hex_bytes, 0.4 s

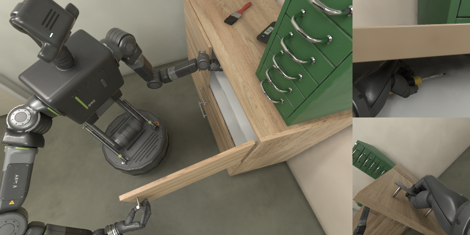R -229 783 22, 38 6 92, 93 0 -38, 0, tips 15 49 121, 24 52 126, 4 48 124, -12 51 120, -29 57 110. L 248 807 635, 51 72 -47, -85 34 -40, 30, tips 15 -24 124, 21 -69 125, 4 -69 125, -12 -68 122, -28 -72 110. Camera 830, -11 88 46, 99 12 0

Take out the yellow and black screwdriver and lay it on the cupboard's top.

800800800800800800FFF8008008008008008008008008008008008008008008007E78138167E57F67F1C508037EF8028008408018007FB8028008538017FE859800
